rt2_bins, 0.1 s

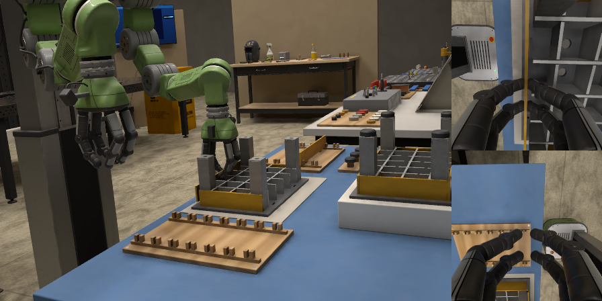R 425 -422 195, 0 0 -100, -100 0 0, 10, tips 18 -13 146, 18 13 147, -18 13 146, -18 -13 146. L 427 6 53, -1 1 -100, 100 -1 -1, 0, tips 19 5 145, 18 -8 146, -18 -8 146, -18 5 146. Base. Camera 1025 -1104 385, -45 87 -21, 89 45 -7

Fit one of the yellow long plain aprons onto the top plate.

0 128 128 128 128 128 128 235 128 128 128 128 128 128 128 128 128 128 128 128 130 128 128 128 128 128 254 128 128 128 128 128 128 128 128 128 128 128 128 128 128 128
